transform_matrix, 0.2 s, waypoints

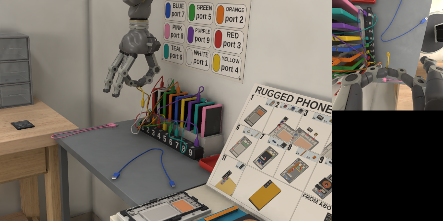R 657 -94 204, 2 0 -100, -93 36 -2, 0, tips 0 -11 159, 30 95 176, 0 7 161, -30 95 176. Base. Camera -263 -810 473, 80 53 -29, 56 -83 4
matrix: -0.357 -0.934 0.021 0.657 -0.934 0.357 0.004 -0.094 -0.011 -0.018 -1.000 0.204; gripper: 0.000; thumb: 0.000 -0.011 0.159; index: 0.030 0.095 0.176; middle: 0.000 0.007 0.161; ring: -0.030 0.095 0.176
base: 0.000 0.000 0.000

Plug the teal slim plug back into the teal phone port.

matrix: -0.468 -0.883 -0.037 0.633 -0.884 0.468 0.021 -0.086 -0.002 0.042 -0.999 0.181; thumb: 0.000 -0.005 0.155; middle: 0.000 -0.002 0.156
